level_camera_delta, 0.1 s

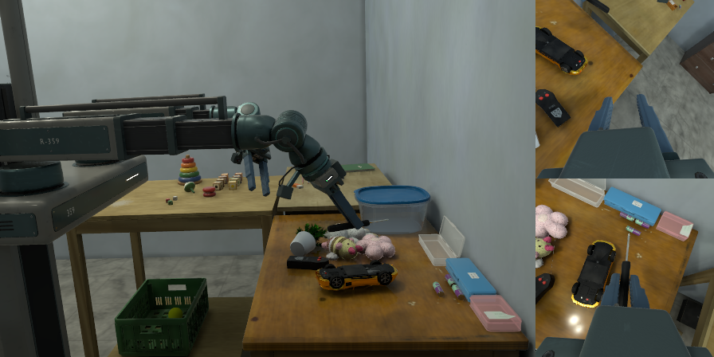R 162 293 929, 53 83 16, 28 0 -96, 14. L -36 254 1115, 8 67 -74, -72 -47 -50, 34. Camera 1227, -1 20 98, 100 6 0

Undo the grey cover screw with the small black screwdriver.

R500477500499500502487 L500478499502500500500
